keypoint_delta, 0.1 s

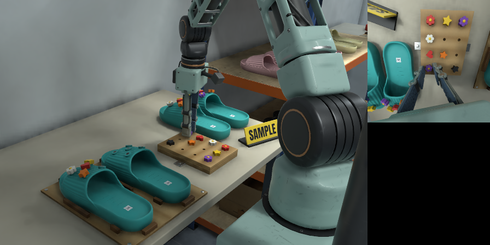R 38 495 1035, 0 100 1, -37 1 -93, 26. Base. Camera 535, 2 42 91, 100 -5 0

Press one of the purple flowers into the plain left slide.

R500500500490501476510500524 B500500500
